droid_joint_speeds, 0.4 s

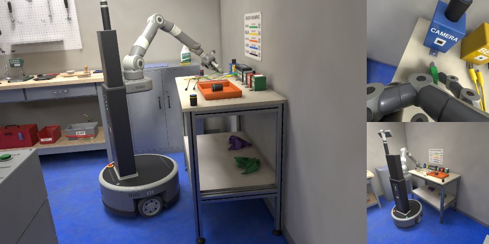R joints -37 41 -22 91 -44 28 139, 792 145 892, 61 -26 -75, -12 -97 23, 7, tips 0 -1 166, 30 -53 61, 0 30 182, -30 -54 60. Torso joints 661. Base. Camera -406 -2128 1274, 33 89 -30, 93 -37 -8

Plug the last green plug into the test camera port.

[0.66, -0.29, 0.62, -0.01, 0.71, -0.06, -0.31, 1.00, 0.000, 0.000, 0.000, 0.000, 0.000, 0.000, 0.000, 0.000, 0.000, 0.000, 0.000, 0.000, 0.000, 0.000, 0.000, 0.000]
